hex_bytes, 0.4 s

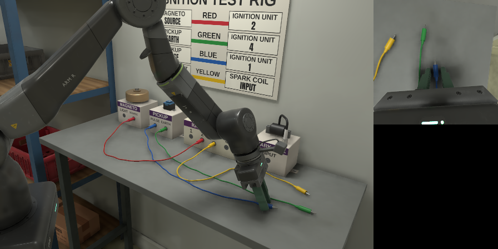R 212 481 676, 37 92 -16, -39 0 -92, 24. Camera 496, 1 37 93, 100 -2 0

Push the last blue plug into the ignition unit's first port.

800800800800800800FF3
